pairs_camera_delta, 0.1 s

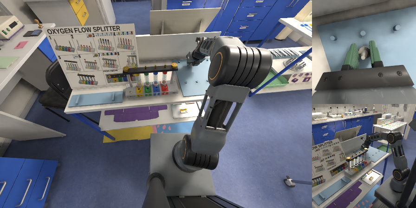R 237 -284 711, -6 2 100, 99 -10 6, 26. Base. Camera 495, 0 -52 -86

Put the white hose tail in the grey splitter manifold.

position x=-4 y=+3 z=-25 rotation rx=+0.0 ry=-0.3 rz=-0.4 grip=-10 | base forward=+0 left=+0 turn_left=+0.0
